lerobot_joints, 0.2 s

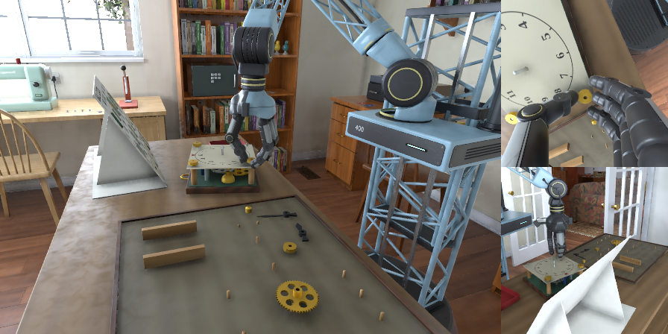R joints 63 47 74 126 -58 56 -89, 547 -52 100, 0 0 -100, -71 70 0, 21, tips 0 -22 176, 30 16 177, 0 23 179, -30 16 177. Torso joints 475. Base. Camera 912 663 396, -42 -83 -38, -89 45 2
{"j1.pos": 63.2, "j2.pos": 46.5, "j3.pos": 74.3, "j4.pos": 126.3, "j5.pos": -57.5, "j6.pos": 55.9, "j7.pos": -89.3, "grip.pos": 14, "thumb_x.pos": 0.0, "thumb_y.pos": -21.9, "thumb_z.pos": 175.5, "index_x.pos": 30.3, "index_y.pos": 15.7, "index_z.pos": 177.2, "middle_x.pos": 0.0, "middle_y.pos": 22.7, "middle_z.pos": 178.6, "ring_x.pos": -30.3, "ring_y.pos": 15.9, "ring_z.pos": 177.3, "t1.pos": 475.3, "forward.pos": 0.0, "left.pos": 0.0, "turn_left.pos": 0.0}

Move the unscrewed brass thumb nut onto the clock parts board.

{"j1.pos": 64.0, "j2.pos": 49.8, "j3.pos": 76.7, "j4.pos": 126.2, "j5.pos": -59.9, "j6.pos": 59.0, "j7.pos": -104.3, "grip.pos": 4, "thumb_x.pos": 0.0, "thumb_y.pos": -15.7, "thumb_z.pos": 173.5, "index_x.pos": 30.3, "index_y.pos": 15.5, "index_z.pos": 177.2, "middle_x.pos": 0.0, "middle_y.pos": 15.9, "middle_z.pos": 176.1, "ring_x.pos": -30.3, "ring_y.pos": 15.8, "ring_z.pos": 177.3, "t1.pos": 475.3, "forward.pos": 0.0, "left.pos": 0.0, "turn_left.pos": 0.0}
